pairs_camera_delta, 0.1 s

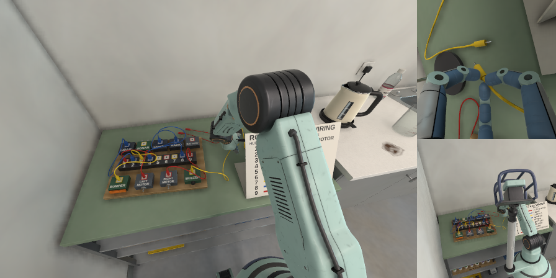R 140 35 852, 39 26 88, -56 83 0, 8, tips 0 -19 140, 8 1 132, -9 2 132. Base. Camera 1554, 0 -68 -73

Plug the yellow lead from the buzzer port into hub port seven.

position x=-12 y=+1 z=-6 rotation rx=+0.0 ry=+2.0 rz=-0.5 grip=-8 thumb thumb_x=+0 thumb_y=+0 thumb_z=+0 index index_x=-7 index_y=-1 index_z=-4 middle middle_x=+7 middle_y=-1 middle_z=-4 | base forward=+0 left=+0 turn_left=+0.0
